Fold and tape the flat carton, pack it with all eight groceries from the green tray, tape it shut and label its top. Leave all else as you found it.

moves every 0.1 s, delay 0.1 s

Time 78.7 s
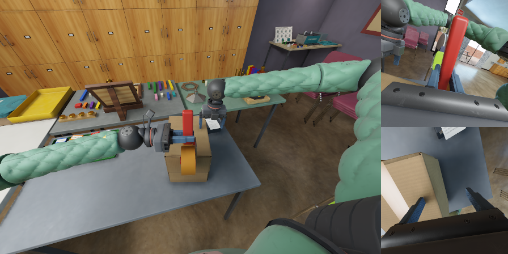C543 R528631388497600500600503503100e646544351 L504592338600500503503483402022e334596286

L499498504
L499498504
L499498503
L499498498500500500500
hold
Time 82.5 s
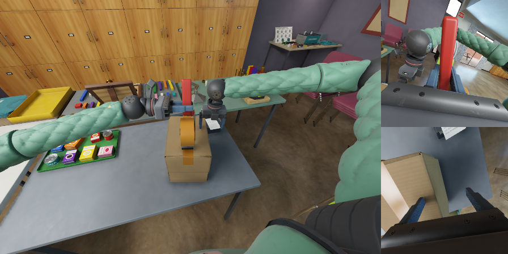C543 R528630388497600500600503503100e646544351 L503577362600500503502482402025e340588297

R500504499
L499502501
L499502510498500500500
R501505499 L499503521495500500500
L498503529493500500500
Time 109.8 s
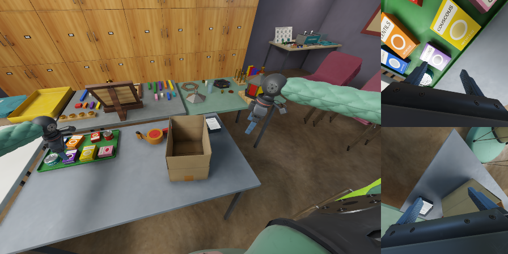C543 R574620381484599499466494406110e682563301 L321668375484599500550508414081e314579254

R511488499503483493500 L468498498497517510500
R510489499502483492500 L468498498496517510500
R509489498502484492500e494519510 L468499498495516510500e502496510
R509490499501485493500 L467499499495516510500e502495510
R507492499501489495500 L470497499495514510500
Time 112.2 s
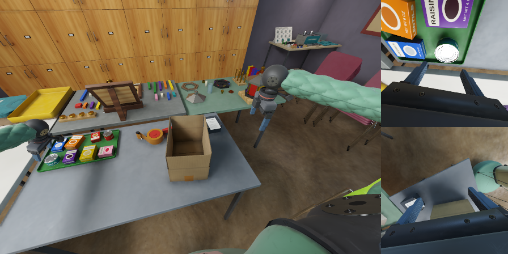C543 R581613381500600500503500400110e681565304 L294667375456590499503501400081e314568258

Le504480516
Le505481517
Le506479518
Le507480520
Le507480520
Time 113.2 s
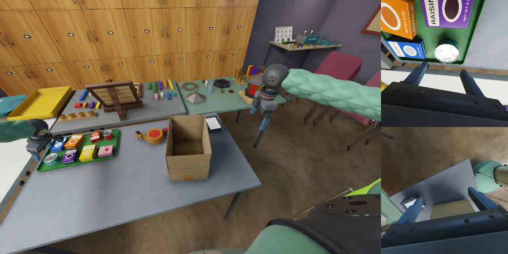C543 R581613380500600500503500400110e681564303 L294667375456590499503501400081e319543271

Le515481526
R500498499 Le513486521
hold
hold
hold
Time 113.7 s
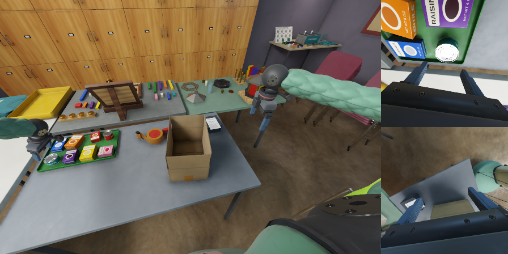C543 R581613381500600500503500400110e681565303 L294667375456590499503501400081e323536277

hold
hold
L501510499e501518507
L502522499e499530504
L502534498e498542503
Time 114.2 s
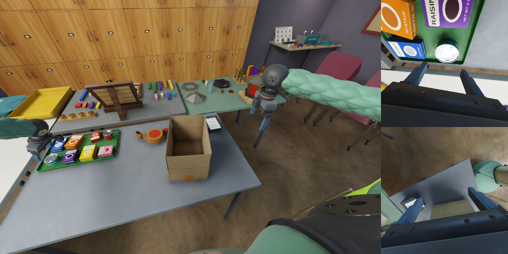C543 R581613381500600500503500400110e681565304 L294670375456590499503501400081e322542277

L501536499e499546504
R500498498 L500529499e501536505
Re496514506 L500517498e502524504
L500505499e502514503
Le503509506
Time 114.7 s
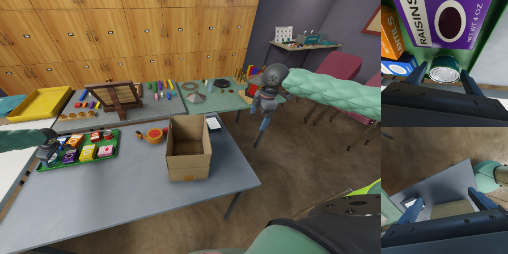C543 R581613380500600500503500400110e681564303 L295684375457590499503500400081e321555275

hold
hold
L500500499500500500475
L500499499
hold
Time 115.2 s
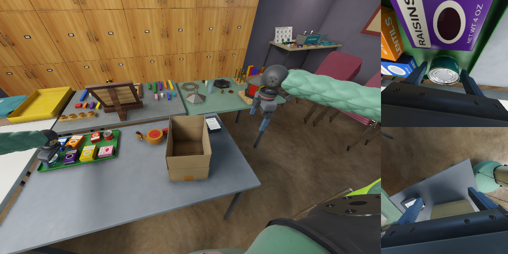C543 R581614381500600500503500400110e681564303 L295685375456590499503501400081e321556276

hold
hold
hold
L500497499
L500491499e500507500
L502483499e496509491
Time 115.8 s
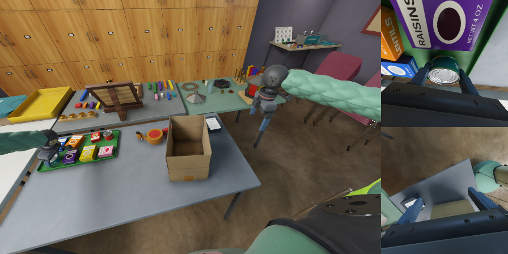C543 R581614380500600500503500400110e681564303 L295685375456590499503500400066e320556274

L509474499e494508486
L518467500e494507486
L531467502e497506493
L542473503e501500502
L548478505e505495512
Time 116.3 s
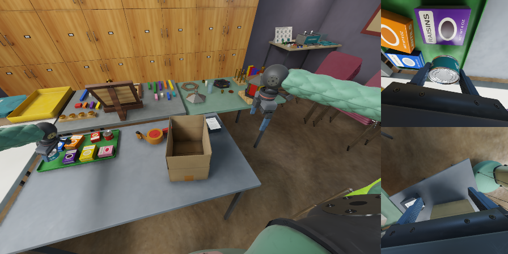C543 R581613381500600500503500400110e681564304 L306670376456590499503501400066e317557267

L552481505e507492516
L553482504e508494519
L552481504e509493519
L551482504e510496521
L552482504e512495524
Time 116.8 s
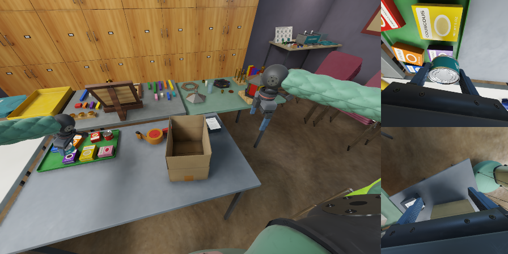C543 R581613380500600500503500400110e681564303 L333660378456590499503501400066e319552273

L552483504e513497525
L552481504e514495526
L553481505e515495527
L551482504e517495529
L553483503e518496529
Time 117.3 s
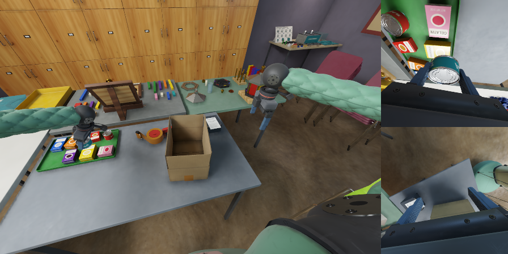C543 R581613380500600500503500400110e681565303 L362651381456590499503501400066e325548284

L552482504e519496529
L553481504e522496532
L552481504e524496533
L551482504e524496531
L551482504e525498531
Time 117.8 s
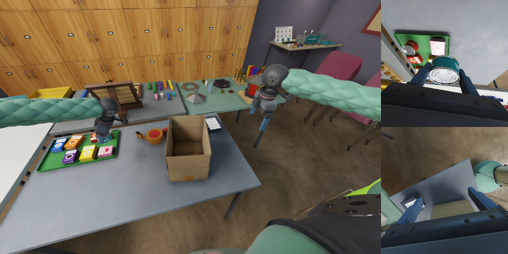C543 R580613380500600500503500400110e680565303 L390642383456590499503500400066e335545298

L551481504e528496532
L553481504e532493534
L551483503e534489533
L552481504e535488532
L551481504e534495530
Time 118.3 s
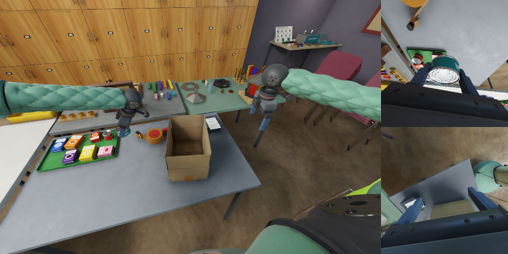C543 R580613380500600500503500400110e680565303 L418633386456590499503500400066e350538313

L552481504e536498530
L552482504e538496529
L552482504e539498528
L553482504e540499527
L552486504e543501527
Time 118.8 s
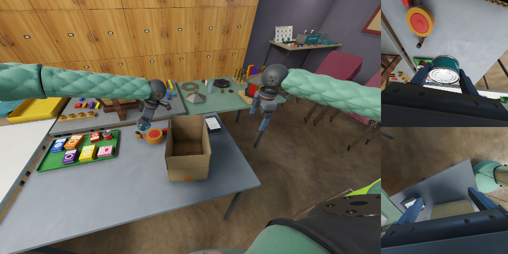C543 R580613380500600500503500400110e680565303 L446623388456590499503500400066e369535327

L553490503e545502526
L552493504e547504525
L550495504e547505523
L547496503
L535497502
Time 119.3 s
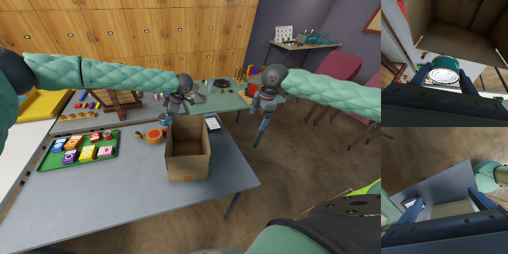C543 R579613380500600500503500400110e679565303 L474620391456590499503500400066e391535338

L521498500
L510497499
hold
hold
hold
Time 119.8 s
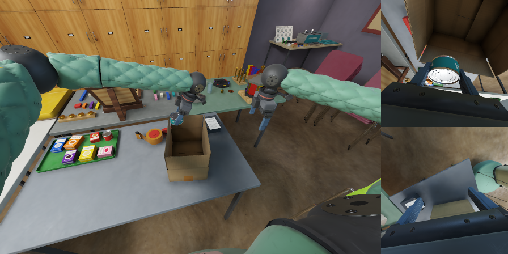C543 R579613380500600500503500400110e679566303 L483619391456590499503500400066e395536340

L500508499
L500519500
L500533500
L500544500e513528507
L499551500e512531506
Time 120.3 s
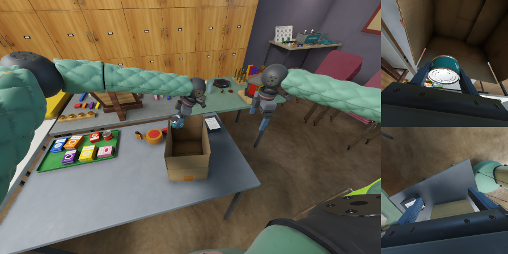C543 R579613380500600500503500400110e679566303 L483630392456590499503500400066e397544342

Re497510504 L500550500e513533506
Re497509504 L500549500e513534505
L500550500e514535504
L500549500e514536503
L500549500e515536502
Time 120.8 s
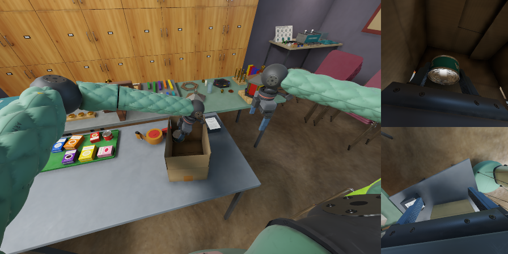C543 R579613380500600500503500400110e679566303 L483659393456590499503500400066e402561343

L500545500501501500500e516532502
L500539500e515529501
L500529499e514524501
L500518499
L500509499
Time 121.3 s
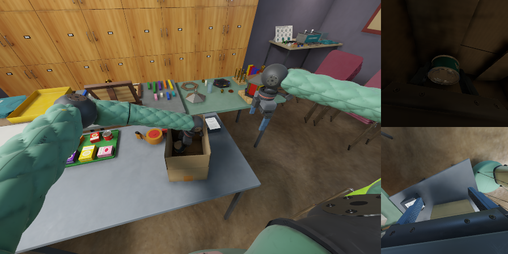C543 R579613380500600500503500400110e679565303 L483681393456590499503501400066e406573343

L499505499
L499501499
hold
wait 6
L499498499500500500511
hold
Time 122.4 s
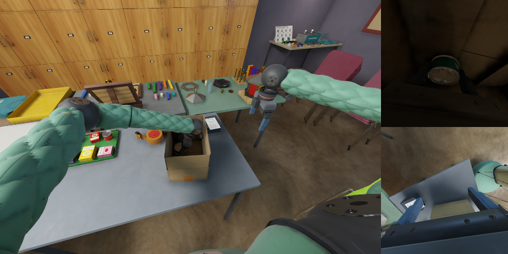C543 R579613380500600500503500400110e679566303 L483683393456590500503501400066e407574343

hold
hold
L499494498
L499487498
L499474499
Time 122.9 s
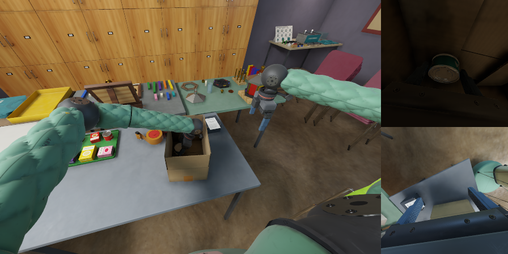C543 R579614380500600500503500400110e679566303 L483682393456590500502501400077e406573343

L500460499e498480502
L500450499e497473502
L499444498e496471501
L499442498e495472500
L499443498e498472500
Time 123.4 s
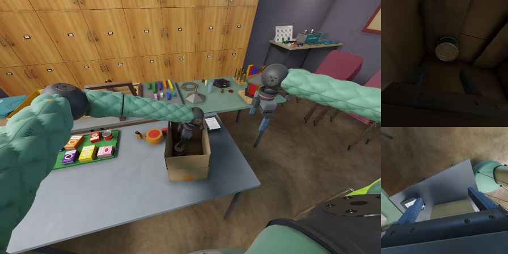C543 R579614380500600500503500400110e679566303 L483658393456590500502501400077e401557343

L499443498e498470499
L499440499
L496447499
L489453501
L476465504e486483493
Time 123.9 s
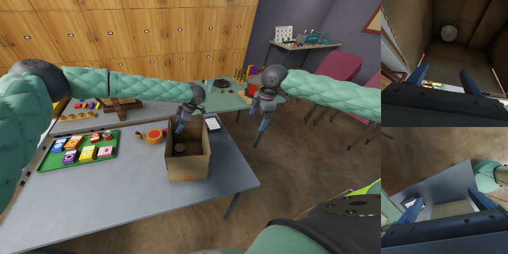C543 R579614380500600500503500400110e679566303 L482629393456590500502501400077e395541340

L463479507e481487491
L453492509
L448501511
L446509511
L447515510e476509489
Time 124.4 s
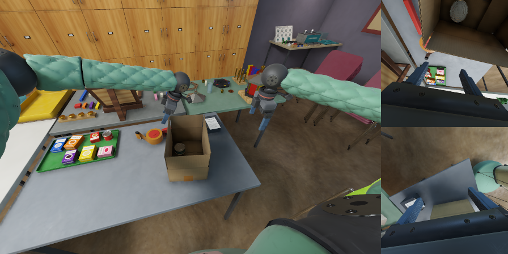C543 R579613380500600500503500400110e679566303 L460622399457590500502501400077e379537333

L449518510
L449518511
L448519511
L447520511e482514490
L449520510e485512491
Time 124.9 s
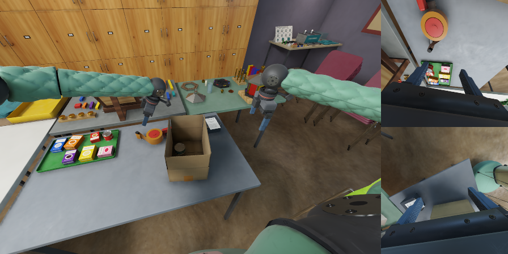C543 R580613380500600500503500400110e680565303 L433633405456590499503501400077e365542325

L448519511e485515491
L448519511e486515491
L448519511e489515493
L448520511e491516494
L448519511e491516493
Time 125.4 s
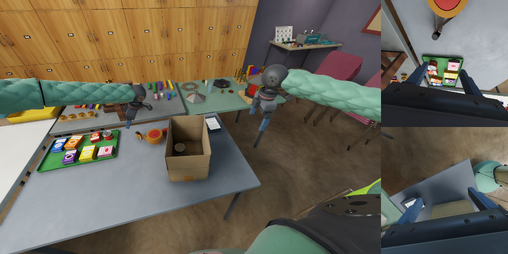C543 R580614380500600500503500400110e680565303 L405645412456590499503500400077e355548319

L450519510e494517496
L448519511e494517495
L448519510e497517498
L448520510e499519499
L451518511e501521501
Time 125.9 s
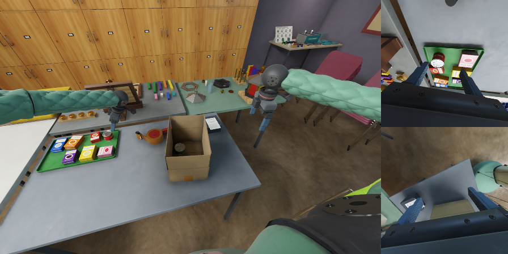C543 R580613380500600500503500400110e680564303 L377656419456590499503500400077e350554314

L453517510e503519502
L461515507
L472508505
L485505502
L494500501
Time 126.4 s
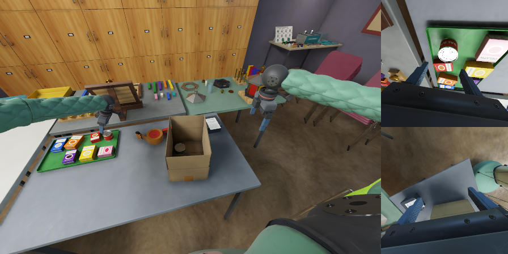C543 R580614380500600500503500400110e681564303 L357664424456590499503500400077e349561313

hold
hold
hold
L502510496500500500494
L505521494
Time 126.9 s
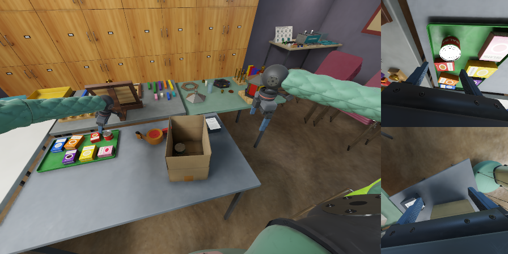C543 R580614380500600500503500400110e680564303 L357666424456590500503501400077e349562313

L505532494
L503534497e516526512
L501530497e515521510
L500516499
L500506499
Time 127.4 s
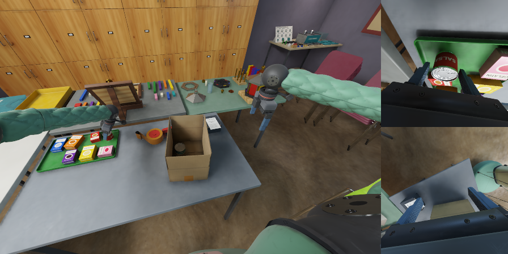C543 R580613380500600500503500400110e681564303 L359681422456590499503501400071e353570315

hold
hold
hold
L499499499500500500475
hold
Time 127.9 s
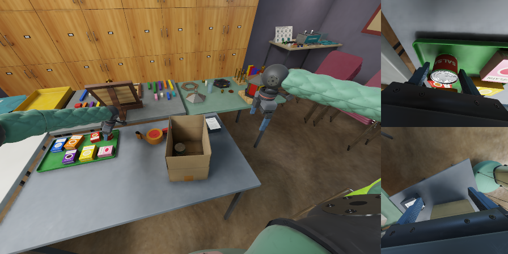C543 R580613380500600500503500400110e681564303 L359682423456590499503501400070e353570315

hold
hold
L500497498
L500491498
L501482498
L508473495
